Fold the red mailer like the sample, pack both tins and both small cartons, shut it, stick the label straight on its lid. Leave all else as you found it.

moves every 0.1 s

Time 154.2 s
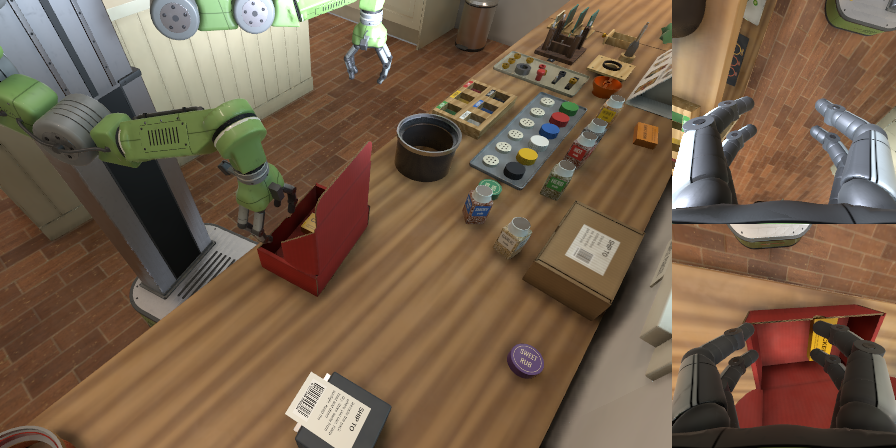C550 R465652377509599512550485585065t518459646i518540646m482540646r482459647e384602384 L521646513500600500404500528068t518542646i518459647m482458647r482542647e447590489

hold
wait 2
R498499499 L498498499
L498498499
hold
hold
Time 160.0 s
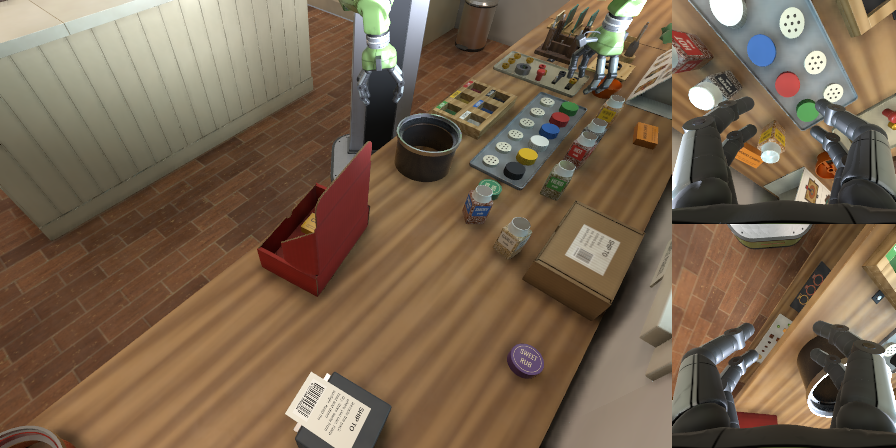C550 R531652494514599497599485492065t518459646i518540646m482540646r482459647e504602570 L678646502500600500485500599068t518542646i518459647m482458647r482542647e625590558

B494530481
B495526483
B495523485
B496519488
B497516490
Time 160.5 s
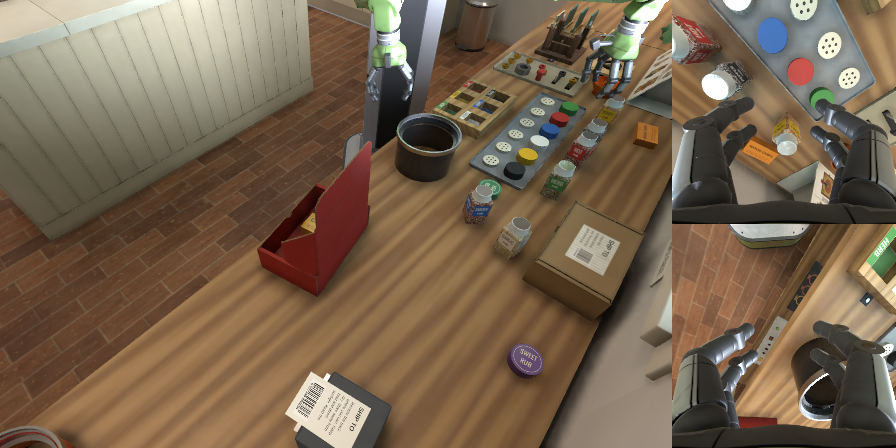C550 R538652497514599496598485486065t518459646i518540646m482540646r482459647e515602575 L685646496500600500491500600068t518542646i518459647m482458647r482542647e635590556

B498512493
B498509495
B499504497
hold
hold
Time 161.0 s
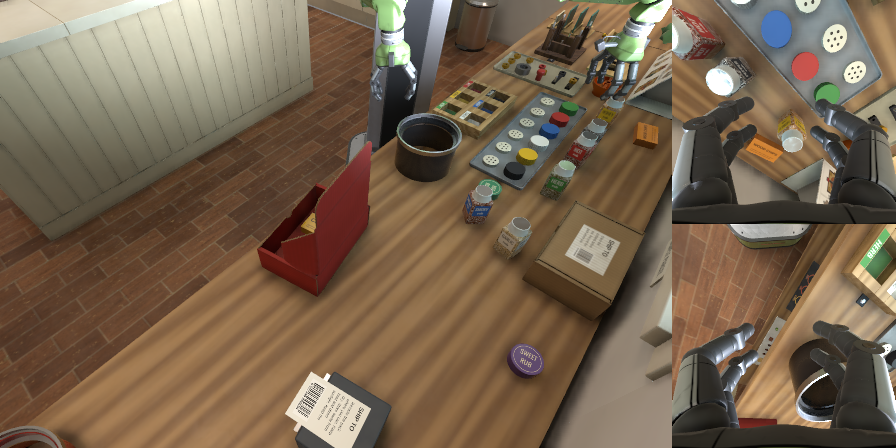C550 R540652498514599496598485484065t518459646i518540646m482540646r482459647e518602576 L687646495500600500492500600068t518542646i518459647m482458647r482542647e638590555

hold
hold
hold
L513499499499493500500
L525499496498485499500
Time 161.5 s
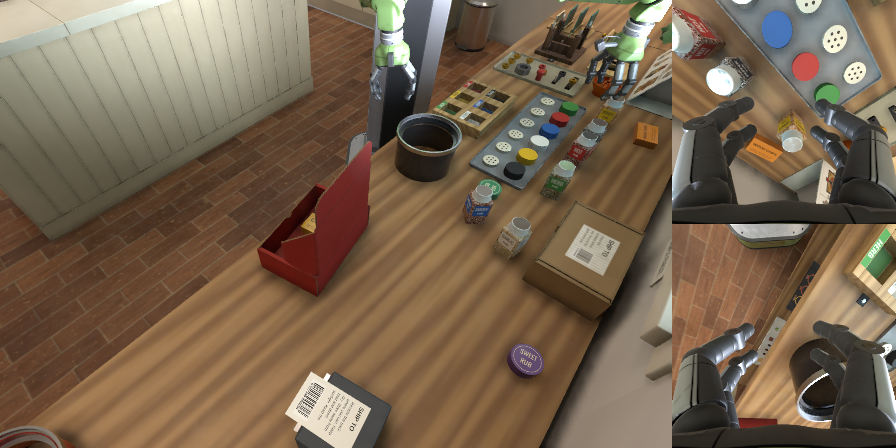C550 R540652498514599496598485484065t518459646i518540646m482540646r482459647e518602576 L688646494500600499489501599068t518542646i518459647m482458647r482542647e639590554

L531499495497481499500
L530499495497481498500
L530499495496482498500
L530499495496482498500
L530498495497481498500
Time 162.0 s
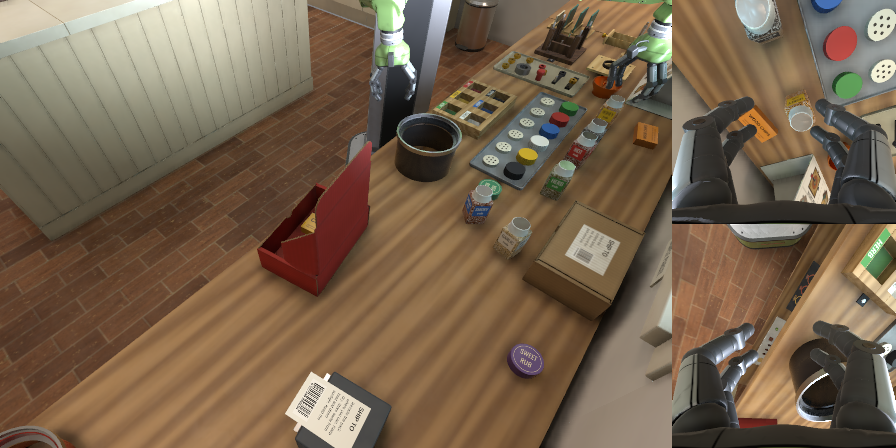C550 R540652498514599496598485484065t518459646i518540646m482540646r482459647e518602576 L705646491503600495457506590068t518542646i518459647m482458647r482542647e649587550

L531498495497481498500
L530499494497481498500
L530499495496481498500
L530498495496482498500
L530499495497482498500
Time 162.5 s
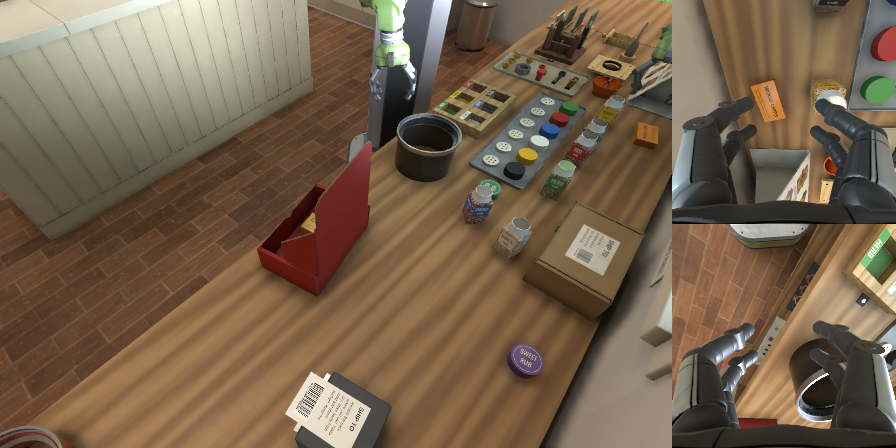C550 R540652498514599496598485484065t518459646i518540646m482540646r482459647e518602576 L719646488507599492432511573068t518542646i518459647m482458647r482542647e659582545

Re500499499 L531500495497482498500e521492490
L529505495497482498500
L521521497497487499500
L511535498498492499500
L503530500
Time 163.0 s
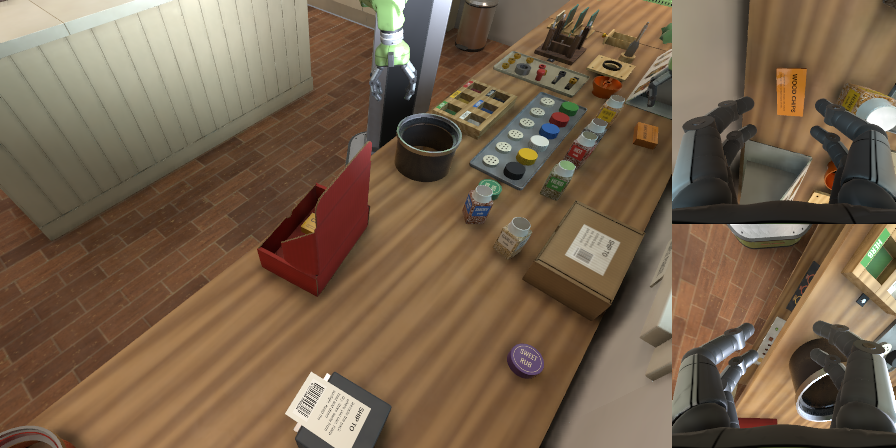C550 R540652498514599496598485484065t518459646i518540646m482540646r482459647e518602576 L734652486511599490415514550068t518542646i518459647m482458647r482542647e668579540

hold
hold
hold
L498499501
hold
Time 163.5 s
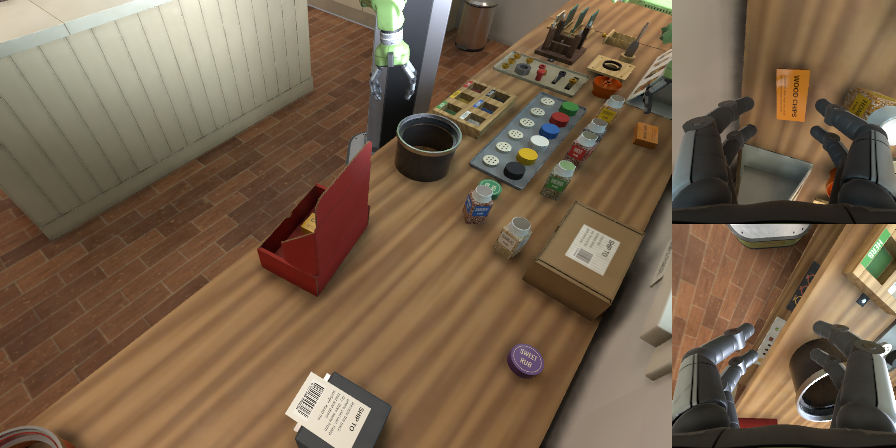C550 R540652498514599496598485484065t518459646i518540646m482540646r482459647e518602576 L734657485512599490414515549068t518542646i518459647m482458647r482542647e668581540

R500502501e500499499 L499502501e500507500
R499509501 L499508501e500514500
R499517501e500520499 L499516502e500520500
R499523501e500528498 L499522501e500524499
R499525501e500529498 L499525501e500526499
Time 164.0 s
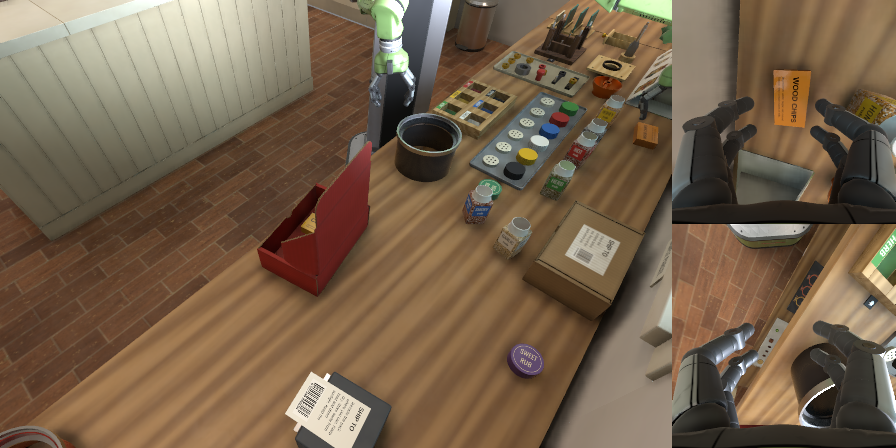C550 R540659498514599496598485484065t518459646i518540646m482540646r482459647e518608576 L734664485512599490414515549068t518542646i518459647m482458647r482542647e668588540

R499524501e500525499 L499523501e500524499
R499519501e500519499 L499517501e500519500
R499510501e500510499 L499509501e500510499
hold
hold
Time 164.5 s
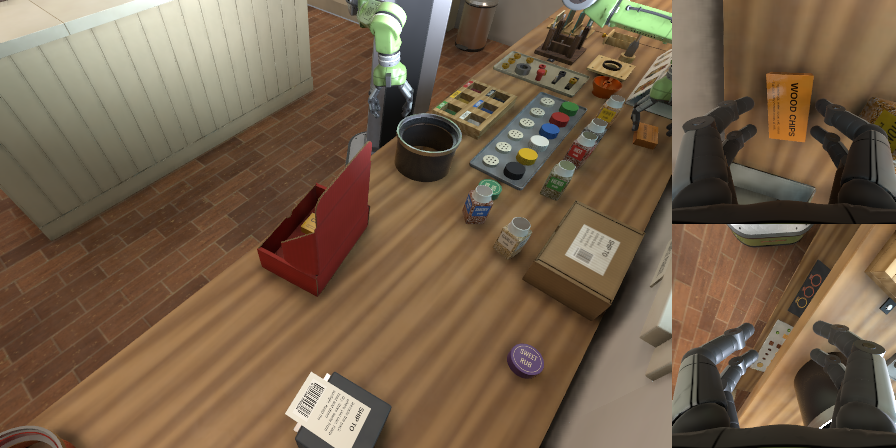C550 R540667498514599496598485484065t518459646i518540646m482540646r482459647e518616576 L734672485512599490414515549068t518542646i518459647m482458647r482542647e668597540

L497507502t500499500i500501500m500501500r500499500
L496514503t500495500i500505500m500505500r500495500
L496515503
R500499501 L498511502t500495500i500505500m500505500r500495500
L499505501t500495500i500505500m500505500r500495500
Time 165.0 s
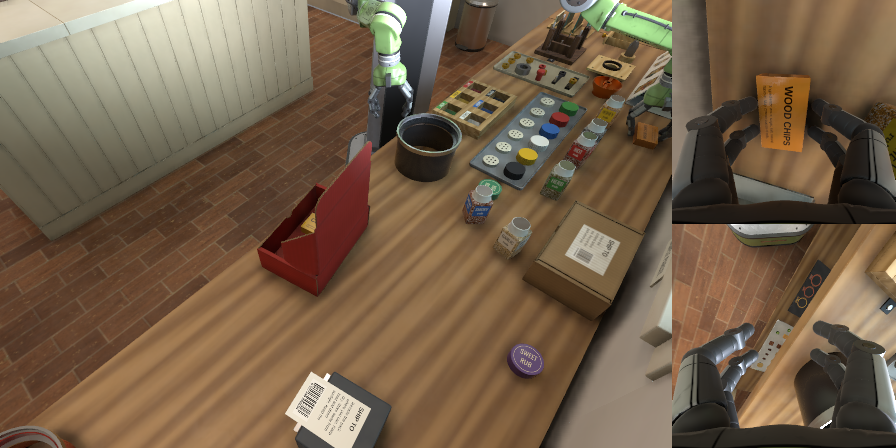C550 R540667498514599496598485484065t518459646i518540646m482540646r482459647e518616576 L733677486512599490414515549060t518538646i518462647m482462647r482538647e668599540

Lt500495500i500505500m500505500r500495500
R499500501 Lt500495500i500505500m500505500r500495500
Lt500500501i500501500m500501500r500499500
Lt500497500i500506499m500506499r500494499
L499496501t500493499i500512498m500511498r500489498
L499482501t500490498i500515497m500515497r500485497
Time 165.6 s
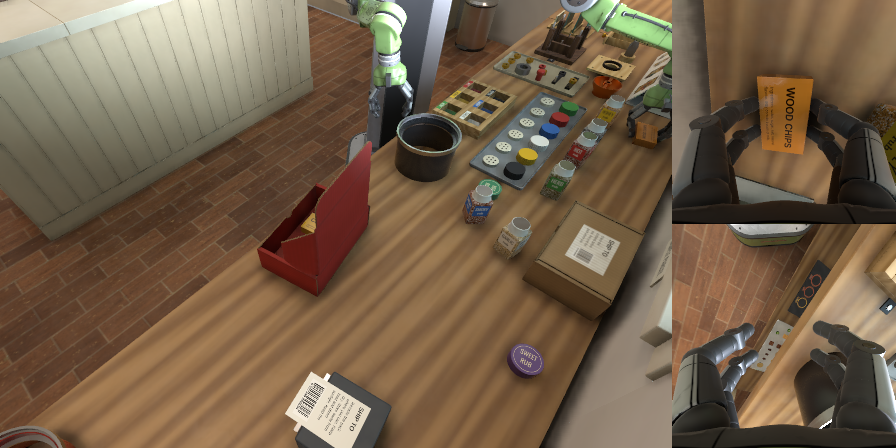C550 R540667498514599496598485484065t518459646i518540646m482540646r482459647e518616576 L733678486512599490414515549052t518534647i518466647m482466647r482534647e668598540

L499465501r500486497
L499455501i500513497m500513497
L498457502500499500500
L499472502
L499490501m500512498
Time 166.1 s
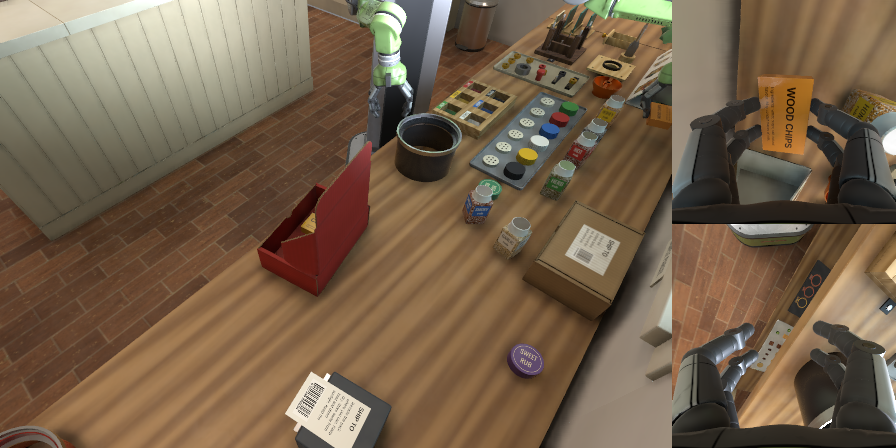C550 R539667498514599496598485484065t518459646i518540646m482540646r482459647e518616576 L733660486512599490414516548050t518534647i518467646m482467646r482534646e666594542

hold
hold
R499499501 L499498501
R499494501e500496499 L499493502e500496500
R499486501e500488499 L498485502e500489500
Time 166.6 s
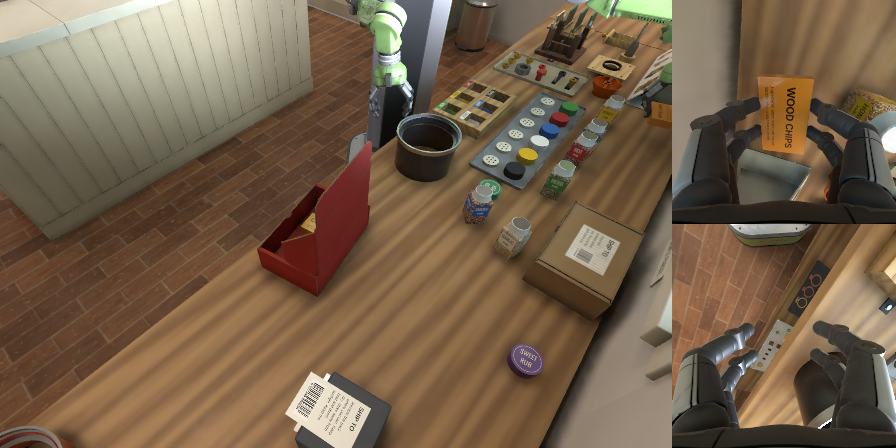C550 R540666498514599496598485484065t518459646i518540646m482540646r482459647e518616576 L733659486512599490414515548050t518534647i518467646m482467646r482534646e666593542

R499478501e500481499 L499477501e501482499
R499476501e500479499 L499475501e501479499
R499478501e500480499 L499477501e501479499
R500480501e500480499 L499480501e501480499
R500481501e500480499 L499480501e501480499
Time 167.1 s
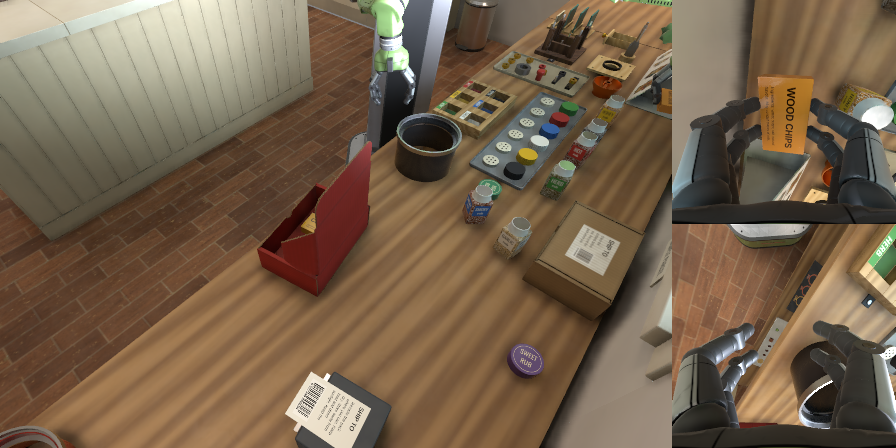C550 R540655498514599496598485484065t518459646i518540646m482540646r482459647e518606576 L733648486512599490414515548050t518534647i518467646m482467646r482534646e666583542

R499484501e500482499 L499483501e501481499
R499491501e500488500 L499489502e501486499
hold
L499499501
R499499501
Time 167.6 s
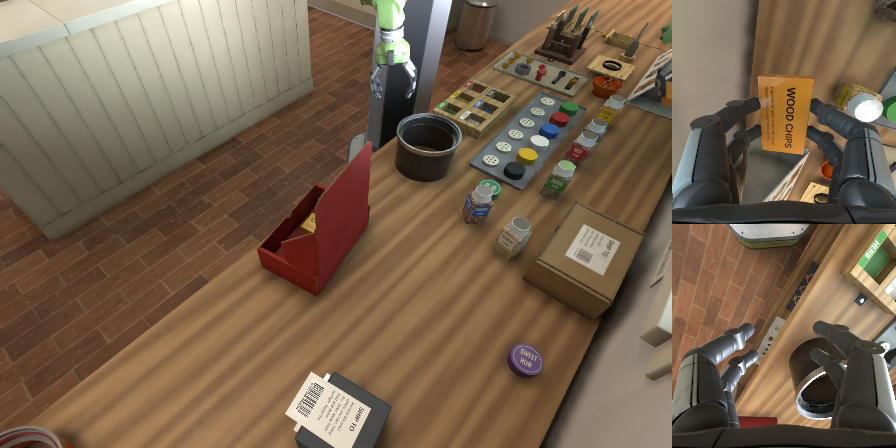C550 R540651498514599496598485484065t518459646i518540646m482540646r482459647e518601576 L733644486512599490414515548050t518534647i518467646m482467646r482534646e666578542

hold
hold
B504495501
B511487503
B520476505
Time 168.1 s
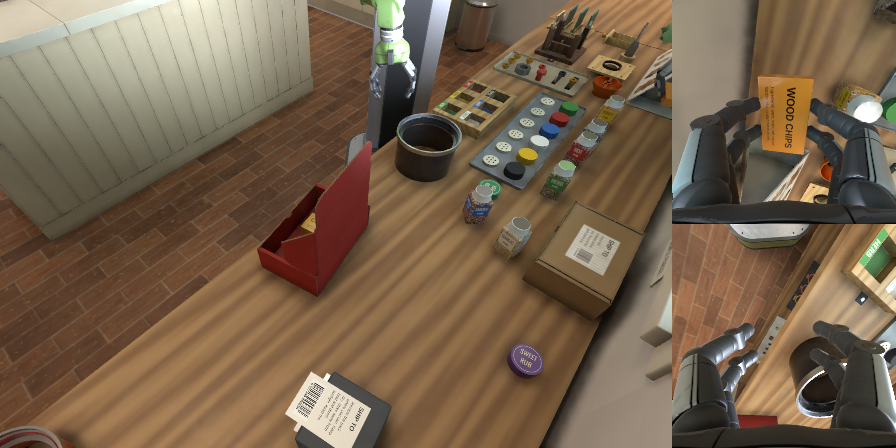C550 R539650498514599496598486484065t518459646i518540646m482540646r482459647e516600574 L733644486512599490414515548050t518534647i518467646m482467646r482534646e664578540

B528466506
L494497498 B535458507
B540453509
B542451510
B542450510
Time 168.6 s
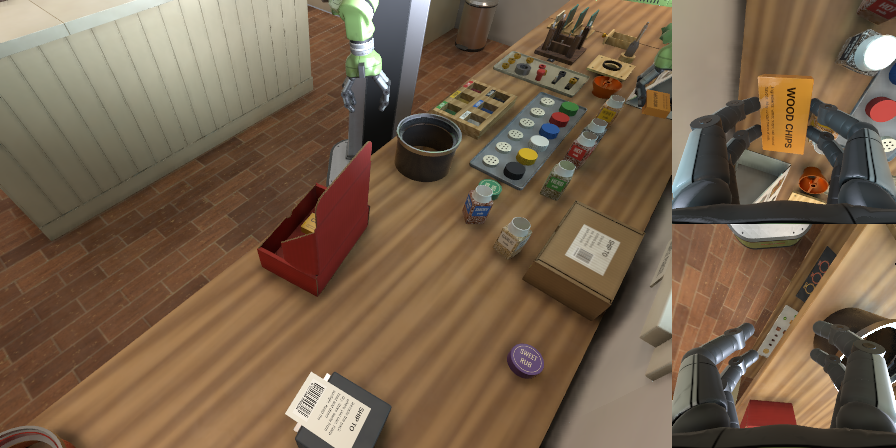C550 R517651480515599496598485487065t518459646i518540646m482540646r482459647e494600557 L711644473513599491412516546050t518534647i518467646m482467646r482534646e643578527

B540452509
B536456509
B531463507
B524471506
B516481503
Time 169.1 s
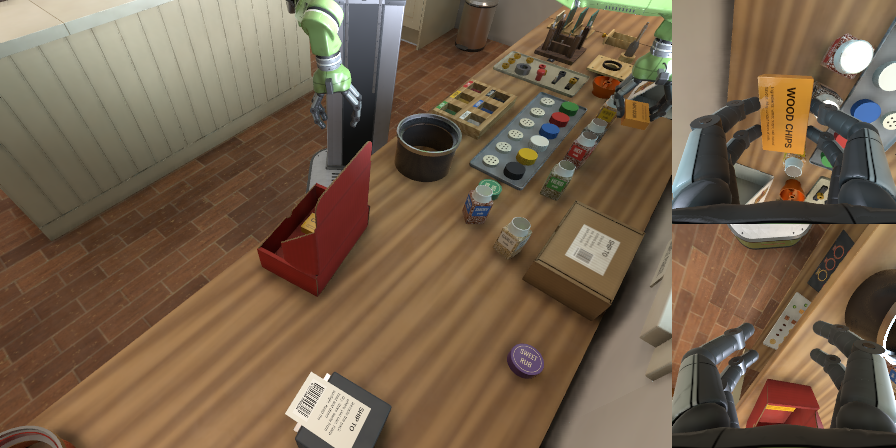C550 R498651462515599497598485490065t518459646i518540646m482540646r482459647e473600540 L692644462513599491411516543050t518534647i518467646m482467646r482534646e623578514

B507491502
B506495501
Lt500490497i500512498 B513492503
B525484505
B536477507
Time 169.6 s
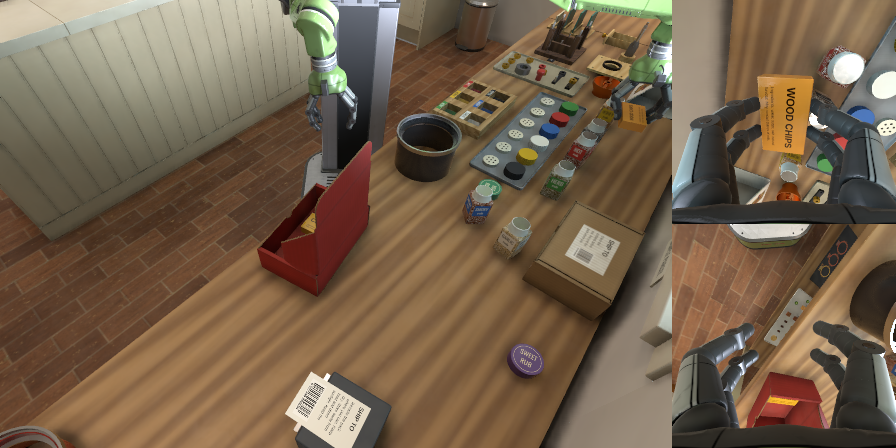C550 R496650458514599496599486491065t518459646i518540646m482540646r482459647e468600532 L690644460512599490410515542050t518533646i518467647m482467646r482533646e618578508

B545471508
B551467509
B554465510
B554466511
B551468510
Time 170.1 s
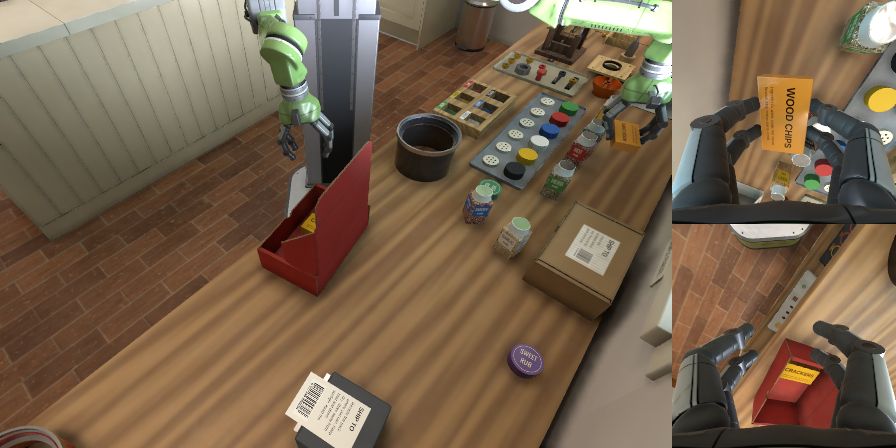C550 R480651429515599498599485494065t518459646i518540646m482540646r482459647e452600505 L674644437513599492409515539050t518533646i518467647m482467646r482533646e603578486

B546471509
B539474508
B531480506
B521487504
B509494502
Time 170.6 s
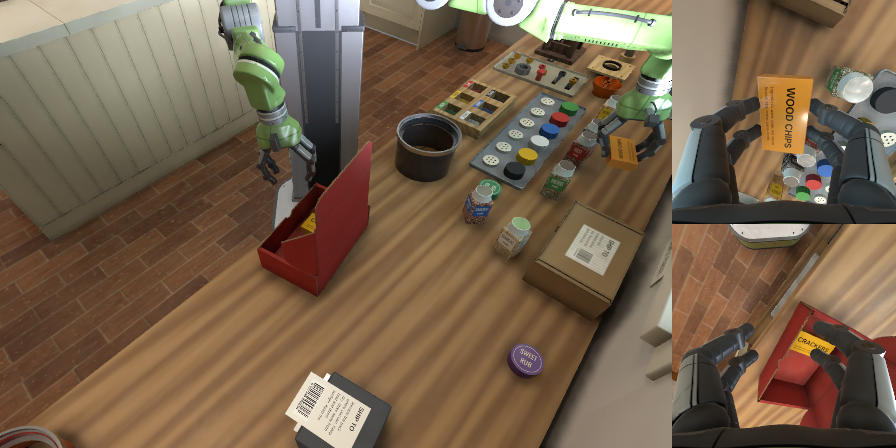C550 R472651411515599498599485497065t518459646i518540646m482540646r482459647e441600486 L666644424513599492408515537050t518533646i518467647m482467646r482533646e592578471

hold
hold
hold
hold
hold
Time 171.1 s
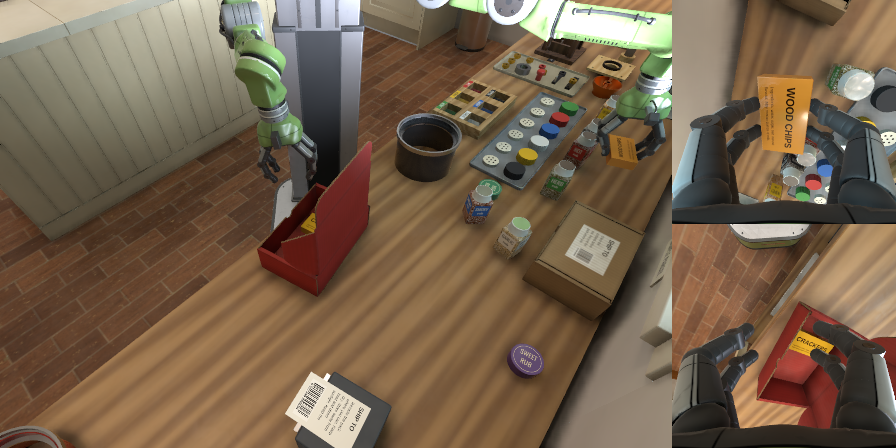C550 R473650411514599497599486497065t518459646i518540646m482540646r482459647e441600485 L666644425513599491408515536050t518533646i518467647m482467646r482533646e592578470

hold
hold
hold
hold
hold
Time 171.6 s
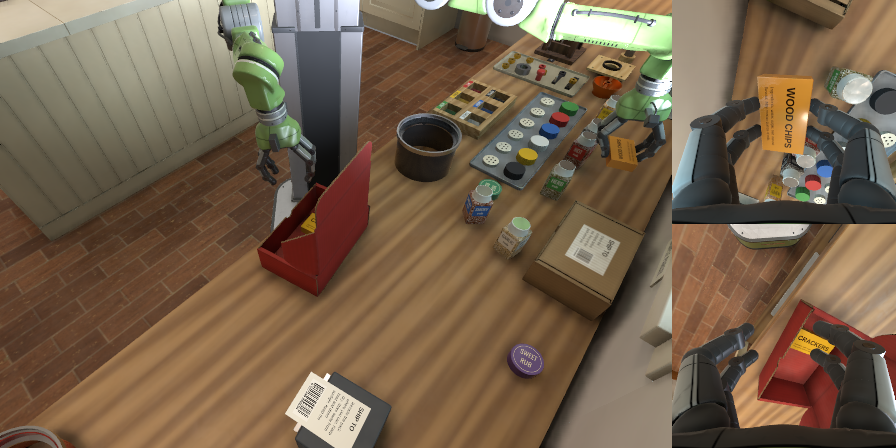C550 R472651411515599498599485497065t518459646i518540646m482540646r482459647e441600485 L666644424513599492408515536050t518533646i518467647m482467646r482533646e592578470

R480500491500499501500 L475499497500506500500
R461500482500499503500 L452498494500512500500
R451500478500499503500 L439498493500515500500
R451499478500499503500 L439497493500516500500
R452499479500499504500 L440499494500516500500
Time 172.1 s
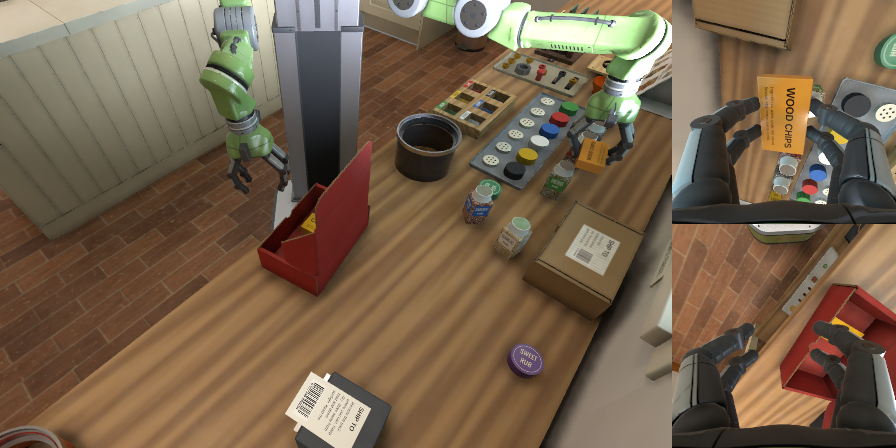C550 R455651402511599499599489499065t518460646i518540646m482540646r482459647e438600479 L644644421512599489417516553050t518533646i518467647m482467646r482533646e576587475

R453498479500499504500 L442499494500516501500
R454498479500498504500 L442499494501515501500
R453499478500498504500 L441499493501515501500
R453500478500499504500e493497486 L440499493500516501500e469511512
R452499479500499504500 L440499493500516501500
